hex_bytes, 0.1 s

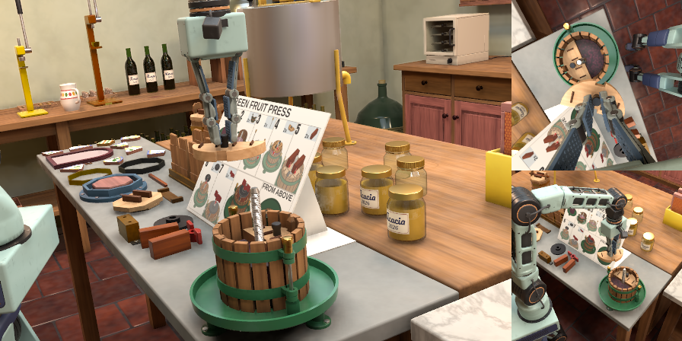R -72 192 951, 0 100 1, -94 0 -34, 14. Base. Camera 493, -3 27 96, 100 9 0

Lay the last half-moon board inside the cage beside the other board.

8D182B8617E37FB9ADFFF800800800
